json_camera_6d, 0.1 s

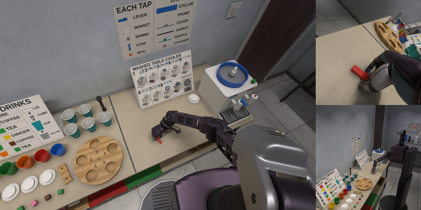R 0 204 1023, -2 53 85, -87 40 -28, 15, tips 13 20 104, 13 58 105, 6 37 62, -8 34 55, -18 33 50. Base. Camera 988, 2 -53 -85
{"arm": {"position": [0.000, 0.204, 1.023], "rotation": [0.489, 0.745, -0.454, -0.872, 0.403, -0.277], "gripper": 0.015, "thumb": [0.013, 0.020, 0.104], "index": [0.013, 0.058, 0.105], "middle": [0.006, 0.037, 0.062], "ring": [-0.008, 0.034, 0.055], "little": [-0.018, 0.033, 0.050]}, "base": [0.000, 0.000, 0.000]}

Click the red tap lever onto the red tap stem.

{"arm": {"position": [0.000, 0.204, 1.023], "rotation": [0.489, 0.745, -0.454, -0.872, 0.403, -0.277], "gripper": 0.009, "thumb": [0.013, 0.024, 0.104], "index": [0.013, 0.053, 0.105], "middle": [0.006, 0.037, 0.062], "ring": [-0.009, 0.034, 0.055], "little": [-0.017, 0.033, 0.049]}, "base": [0.000, 0.000, 0.000]}
